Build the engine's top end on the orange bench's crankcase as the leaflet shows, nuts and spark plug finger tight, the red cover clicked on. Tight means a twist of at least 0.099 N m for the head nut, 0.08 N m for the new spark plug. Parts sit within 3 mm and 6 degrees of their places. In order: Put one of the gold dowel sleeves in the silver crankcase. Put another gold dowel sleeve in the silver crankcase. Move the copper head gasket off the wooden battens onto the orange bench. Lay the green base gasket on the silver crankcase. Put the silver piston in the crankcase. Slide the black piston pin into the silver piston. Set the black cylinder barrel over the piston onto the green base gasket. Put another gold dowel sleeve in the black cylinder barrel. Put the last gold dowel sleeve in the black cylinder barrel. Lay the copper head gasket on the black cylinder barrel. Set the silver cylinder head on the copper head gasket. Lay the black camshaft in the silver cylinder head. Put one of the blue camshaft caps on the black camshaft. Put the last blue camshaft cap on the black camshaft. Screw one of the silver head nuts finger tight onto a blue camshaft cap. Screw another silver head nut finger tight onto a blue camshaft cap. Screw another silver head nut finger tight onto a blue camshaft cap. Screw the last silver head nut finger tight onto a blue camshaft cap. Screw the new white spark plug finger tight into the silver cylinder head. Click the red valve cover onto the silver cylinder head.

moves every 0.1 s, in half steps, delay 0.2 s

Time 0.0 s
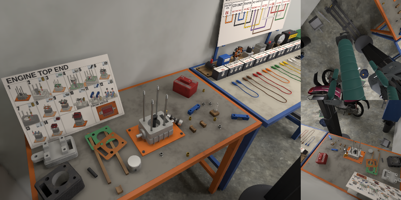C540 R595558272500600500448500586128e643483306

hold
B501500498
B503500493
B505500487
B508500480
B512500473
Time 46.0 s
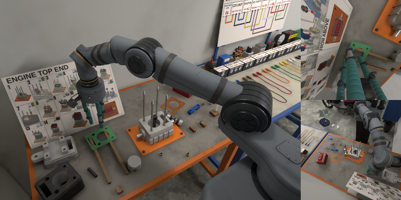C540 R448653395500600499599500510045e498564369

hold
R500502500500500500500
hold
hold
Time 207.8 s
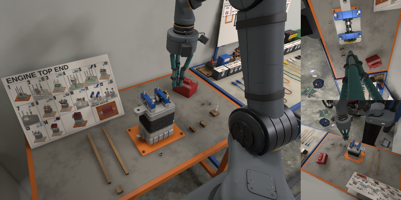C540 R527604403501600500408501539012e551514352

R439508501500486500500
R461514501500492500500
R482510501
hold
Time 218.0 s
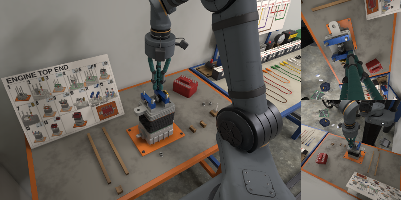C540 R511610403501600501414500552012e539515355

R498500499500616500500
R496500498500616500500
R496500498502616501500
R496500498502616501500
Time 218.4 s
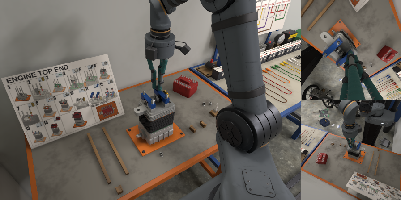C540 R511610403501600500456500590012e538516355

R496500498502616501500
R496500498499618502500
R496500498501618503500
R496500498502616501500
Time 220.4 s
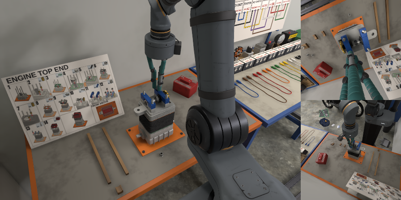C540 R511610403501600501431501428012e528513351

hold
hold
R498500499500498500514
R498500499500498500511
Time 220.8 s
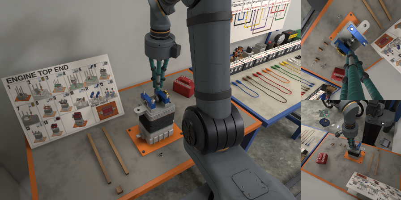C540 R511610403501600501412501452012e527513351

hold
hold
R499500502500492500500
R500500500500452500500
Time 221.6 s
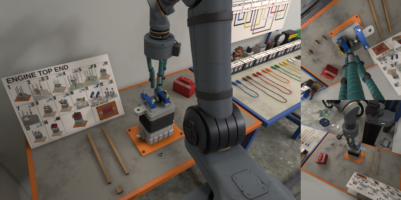C540 R511610403501600501434502425023e528513351

R500500500497384501500
R500500500497384501500
R500500500498384499500
R500500500500384500500
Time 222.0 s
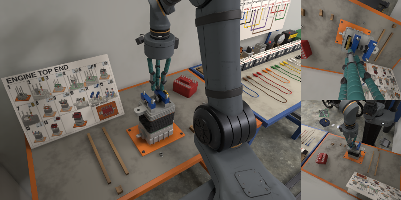C540 R511610403501600501504500400023e531513353

R500500500499382502500
R500500500497382501500
R500500500498384499500
R500500500498384499500
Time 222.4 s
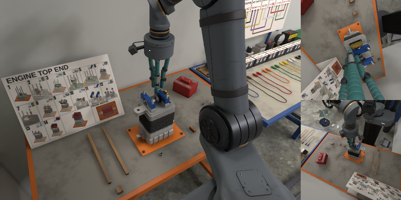C540 R511610403501600501586499448023e534513353

R500500500498384499500
R500500500498384499500
R500500500498384499500
R502500501498384499500
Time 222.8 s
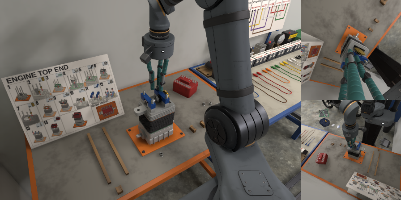C540 R511610403501600501595498532023e535514354

R502500501498384499500
R500500500497384501500
R500500500497382501500
R500500500498382499500
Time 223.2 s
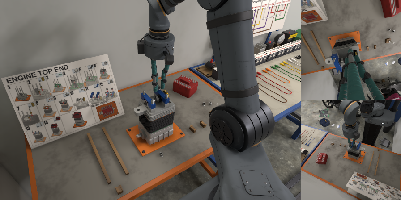C540 R511610403502600501537499593023e537515355

R500500500498384499500
R498500499500384500500
R500500500500392500500
R500500500500432500500
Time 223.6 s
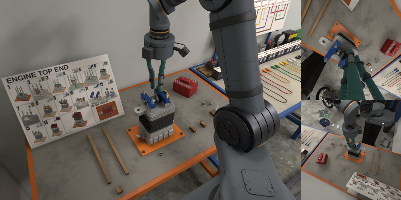C540 R511610403501600501461500592023e538515355

R500500500500476500500
R500500500
hold
R500500500500500500477
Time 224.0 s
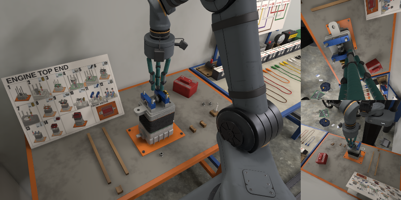C540 R511610403501600501415500552023e539515355

hold
hold
hold
hold
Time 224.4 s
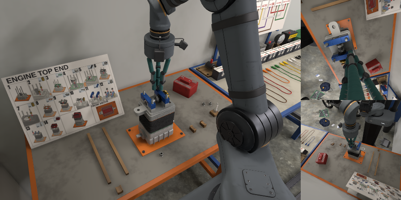C540 R511610403501600501414500552014e539515355

hold
hold
hold
hold
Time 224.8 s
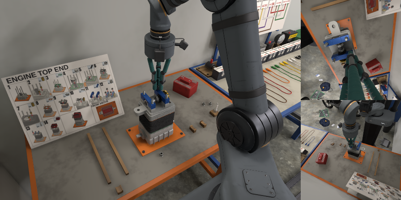C540 R511610403501600501415500552012e539515355

hold
R498500499500548500500
R498500499500596500500
R498500499501616503500e500500500
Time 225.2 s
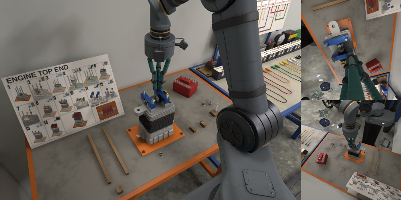C540 R511610403501600501417500555012e539515355

R498500499501616503500
R498500499501616503500
R496500498502616501500
R496500498502616501500
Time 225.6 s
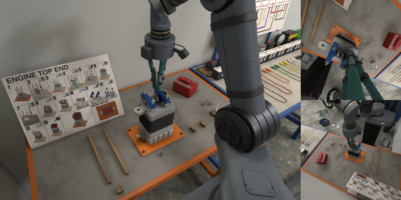C540 R511610403501600501476499597012e538515355

R498500499502616501500
R498500499501616503500
R498500499501618503500
R498500499502618501500
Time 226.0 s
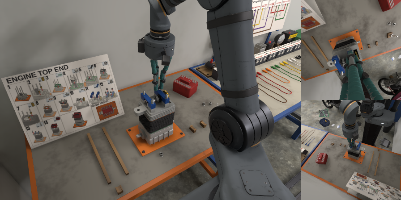C540 R511610403501600501567499574012e536514354

R496500498502616501500
R496500498502616501500e497498497
R498500499502616501500
R498500499502616501500
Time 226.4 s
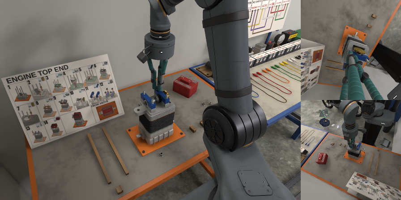C540 R511610403501600501600499507012e534514354

R498500499504616502500
R498500499504616502500
R497500501502616501500
R497500501502616501500
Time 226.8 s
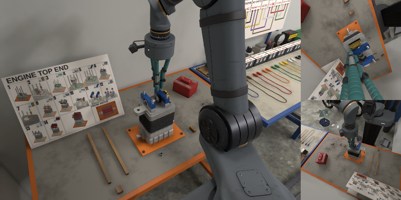C540 R511610403501600501562500421012e533513353

R497500501502616501500
R498500499502616501500
R497500501502618501500
R497500501502618501500
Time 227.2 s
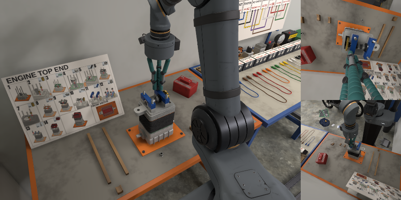C540 R511610403501600501479501402012e530513352

R498500499502608501500
R498500499502568501500
hold
hold
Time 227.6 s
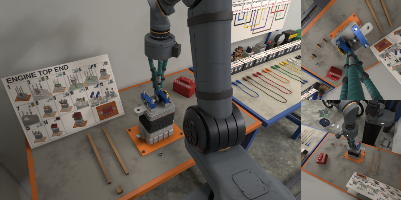C540 R511610403501600501415501447012e527513351

hold
R498500499500500500514
R498500499500500500511
hold
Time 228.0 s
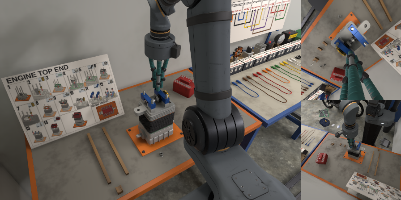C540 R511610403501600501413501451012e527513351

hold
R499500502500474500500
R499500502500430500500
R500500500500400500500e519500506
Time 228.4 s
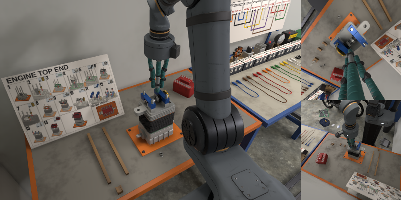C540 R511610403501600501414501449023e527513351

R503500499498390499500
R502498501498388499500
R500500500497388501500
R498500499497388501500
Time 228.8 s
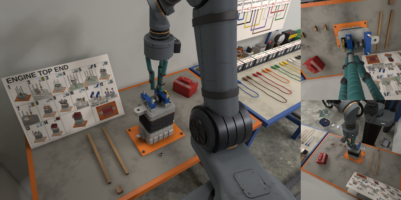C540 R511610403502600501470501405023e530513352

R500500500497388501500
R502500501498388499500
R500500500500388500500
R498500499497388501500
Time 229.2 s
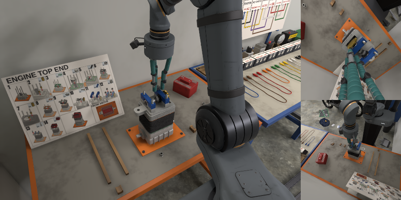C540 R511610403501600500551500414023e532513353

R500500500497388501500
R502500501497388501500
R500500500498388499500
R500500500498390499500
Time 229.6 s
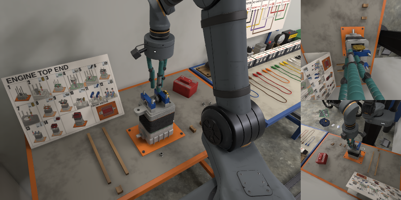C540 R511610403501600500598499481023e534514354

R500500500498390499500
R500500500498388499500
R500500500497388501500
R500500500497388501500
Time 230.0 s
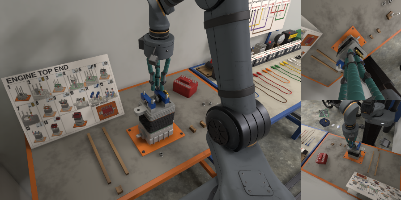C540 R511610403502600500580499559023e535514355

R502500501498388499500
R500500500500412500500
R500500500500458500500
hold
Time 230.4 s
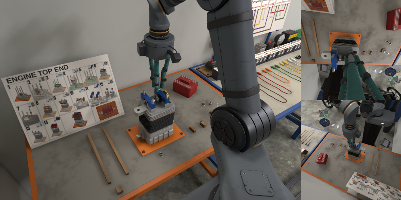C540 R511610403502600500511499599023e537515355

hold
R500502500500500500477
hold
hold
hold
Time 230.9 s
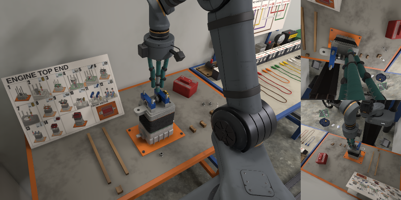C540 R511610403502600501501499600023e537515355

hold
hold
hold
hold
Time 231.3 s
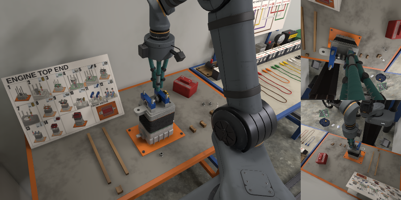C540 R511610403502600501501499600012e537515355

hold
hold
R498498499500548500500
R498498499502594501500
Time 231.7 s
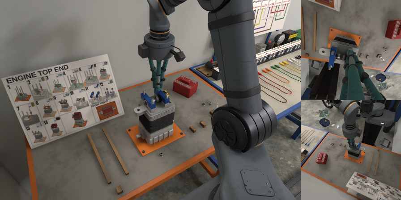C540 R511610403502600501501499600012e537515355

R498498499502612501500
R498498499502612501500e500498500
R498498499502612501500
R498498499504612502500
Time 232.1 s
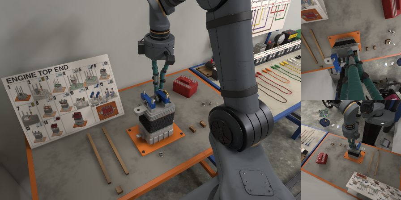C540 R511610403502600500553499585012e536515355

R498498499504614502500
R498498499502614501500
R498498499502612501500
R498498499504612502500
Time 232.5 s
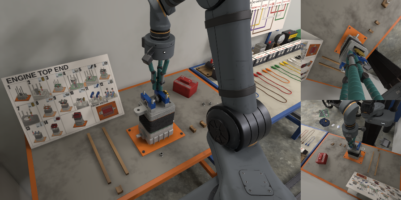C540 R511610403501600501599499517012e535514354

R498498499504612502500
R498498499502610501500
R498498499502590501500
R498498499502568501500
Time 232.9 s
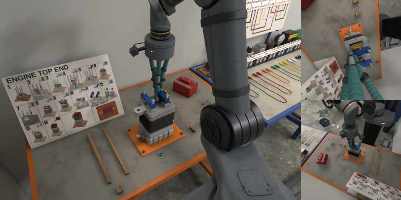C540 R511610403501600501584500446012e533513353

R498498499503558499500
R498498499502554501500
R498498499502540501500
R498498499500528500500
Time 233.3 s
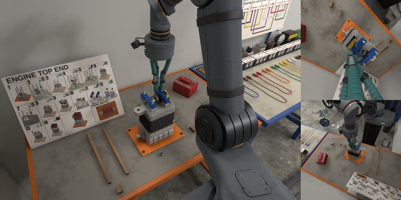C540 R511610403501600501532501405012e531513353

R497498501500522500500
R500500500500500500500
hold
hold
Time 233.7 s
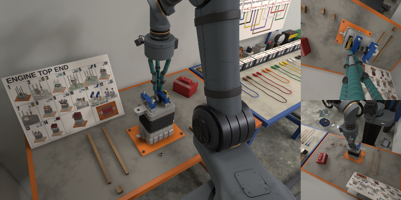C540 R511610403502600501509501400012e531513352

hold
hold
R500500500500498500515
R500500500500498500510
hold
